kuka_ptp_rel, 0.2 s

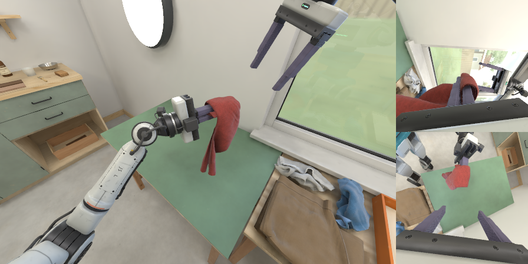R joints 109 31 -72 60 -79 105 -79, 577 -198 482, 15 29 -95, 90 36 25, 100. L joints 32 12 -30 103 -105 38 65, 545 -93 396, 43 -90 7, 15 14 98, 4. Torso joints 392. Base. Head 0 41. Camera 154 0 629, 75 0 -66, 0 -100 0

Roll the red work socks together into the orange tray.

L: PTP_REL {A1 0.09, A2 -0.08, A3 -0.09, A4 0.33, A5 -0.83, A6 0.18, A7 1.17}
L: GRIP(0.4)
